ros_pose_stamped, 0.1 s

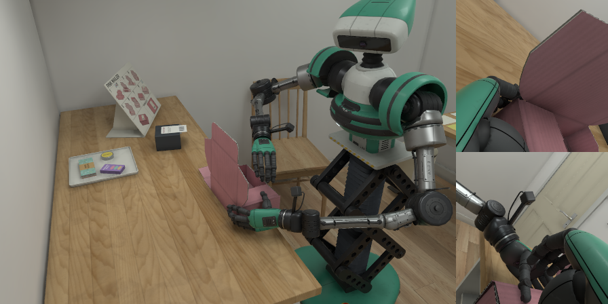R 439 74 973, 16 47 -86, 31 81 50, 54, tips 15 13 124, 21 81 125, 4 81 125, -13 82 121, -28 84 109. L 530 99 918, 4 -99 -13, -99 -5 11, 96, tips 22 12 123, 20 -106 124, 4 -107 125, -13 -107 122, -28 -104 102. Base. Camera 907 962 1605, -30 -83 -47, -93 36 -2
right_pose: {position: {x: 0.4390, y: 0.0741, z: 0.9726}, orientation: {x: 0.172, y: 0.950, z: 0.257, w: 0.040}}
right_gripper: {position: 0.0536}
right_thumb: {thumb_x: 0.0150, thumb_y: 0.0125, thumb_z: 0.1244}
right_index: {index_x: 0.0210, index_y: 0.0812, index_z: 0.1253}
right_middle: {middle_x: 0.0040, middle_y: 0.0811, middle_z: 0.1253}
right_ring: {ring_x: -0.0128, ring_y: 0.0817, ring_z: 0.1214}
right_little: {little_x: -0.0277, little_y: 0.0839, little_z: 0.1090}
left_pose: {position: {x: 0.5304, y: 0.0987, z: 0.9184}, orientation: {x: 0.569, y: -0.492, z: 0.449, w: 0.482}}
left_gripper: {position: 0.0960}
left_thumb: {thumb_x: 0.0218, thumb_y: 0.0116, thumb_z: 0.1230}
left_index: {index_x: 0.0197, index_y: -0.1060, index_z: 0.1240}
left_middle: {middle_x: 0.0039, middle_y: -0.1068, middle_z: 0.1252}
left_ring: {ring_x: -0.0129, ring_y: -0.1069, ring_z: 0.1220}
left_little: {little_x: -0.0284, little_y: -0.1044, little_z: 0.1020}
base: {forward: 0.0000, left: 0.0000, turn_left: 0.000}

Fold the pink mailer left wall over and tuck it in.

right_pose: {position: {x: 0.4636, y: 0.0857, z: 0.9734}, orientation: {x: 0.100, y: 0.957, z: 0.272, w: 0.019}}
right_gripper: {position: 0.0553}
right_thumb: {thumb_x: 0.0151, thumb_y: 0.0122, thumb_z: 0.1244}
right_index: {index_x: 0.0210, index_y: 0.0810, index_z: 0.1253}
right_middle: {middle_x: 0.0040, middle_y: 0.0817, middle_z: 0.1253}
right_ring: {ring_x: -0.0128, ring_y: 0.0819, ring_z: 0.1213}
right_little: {little_x: -0.0277, little_y: 0.0843, little_z: 0.1090}
left_pose: {position: {x: 0.5294, y: 0.0971, z: 0.9120}, orientation: {x: 0.570, y: -0.492, z: 0.449, w: 0.481}}
left_gripper: {position: 0.0879}
left_thumb: {thumb_x: 0.0136, thumb_y: 0.0059, thumb_z: 0.1240}
left_index: {index_x: 0.0179, index_y: -0.1061, index_z: 0.1234}
left_middle: {middle_x: 0.0038, middle_y: -0.1067, middle_z: 0.1252}
left_ring: {ring_x: -0.0128, ring_y: -0.1067, ring_z: 0.1215}
left_little: {little_x: -0.0286, little_y: -0.1044, little_z: 0.1020}
base: {forward: 0.0000, left: 0.0001, turn_left: 0.000}
